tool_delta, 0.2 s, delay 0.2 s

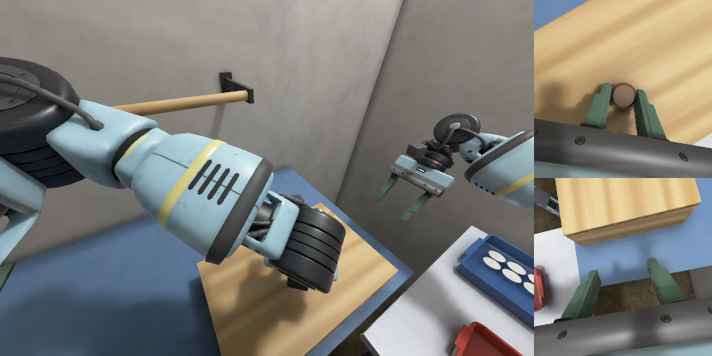R 321 340 317, -47 84 -27, -50 -1 86, 60. L 64 377 189, 9 92 38, 98 0 -22, 29. Base. Head 0 38. Camera 482, 0 61 79, 100 0 0

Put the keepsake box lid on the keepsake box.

R501500500 L498500504500500500471 B500500500 E500500
